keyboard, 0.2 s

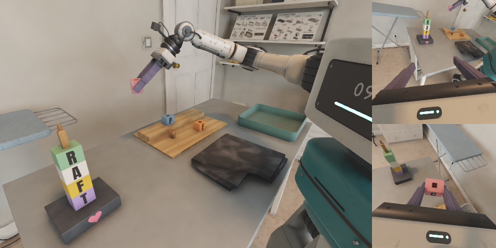R -179 171 662, -67 71 -23, -33 0 94, 53. L -17 203 -67, -27 50 82, 81 -33 47, 128. Base. Camera 1254, 1 44 90, 100 -2 0

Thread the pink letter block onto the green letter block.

R> a2 r31 s33 e7 x14
